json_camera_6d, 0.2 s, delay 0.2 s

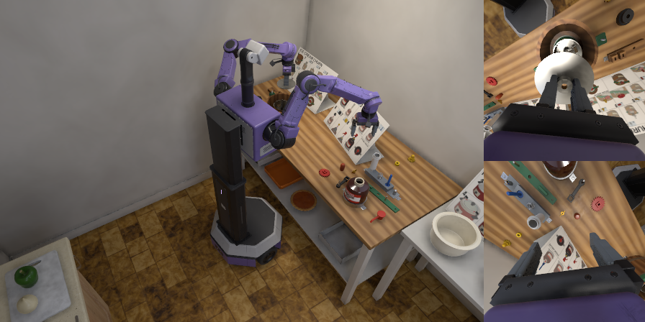R 626 -143 1807, 4 69 73, -100 -1 7, 94. L 267 -475 2093, 4 69 73, 13 -72 68, 29. Base. Camera 2335, -4 -69 -73
{"right": {"position": [0.626, -0.143, 1.807], "rotation": [-0.054, 0.728, -0.684, -0.998, -0.009, 0.069], "gripper": 0.094}, "left": {"position": [0.267, -0.475, 2.093], "rotation": [-0.990, -0.066, 0.122, 0.132, -0.724, 0.677], "gripper": 0.029}, "base": [0.000, 0.000, 0.000]}

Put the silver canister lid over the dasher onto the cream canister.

{"right": {"position": [0.626, -0.141, 1.805], "rotation": [-0.054, 0.729, -0.682, -0.998, -0.009, 0.069], "gripper": 0.094}, "left": {"position": [0.269, -0.475, 2.092], "rotation": [-0.989, -0.072, 0.128, 0.140, -0.723, 0.676], "gripper": 0.019}, "base": [0.000, 0.000, 0.052]}
